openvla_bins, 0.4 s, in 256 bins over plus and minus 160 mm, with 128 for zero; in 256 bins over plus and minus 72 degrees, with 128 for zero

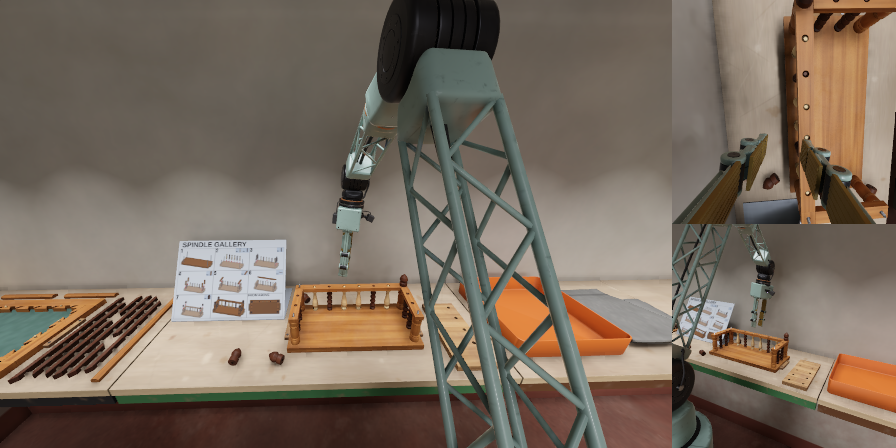R 32 164 863, -9 95 29, -15 27 -95, 52. Base. Head -21 20. Camera 1482, 0 -94 -34

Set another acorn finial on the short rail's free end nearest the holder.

72 132 140 127 154 141 76 128 128 128 128 128
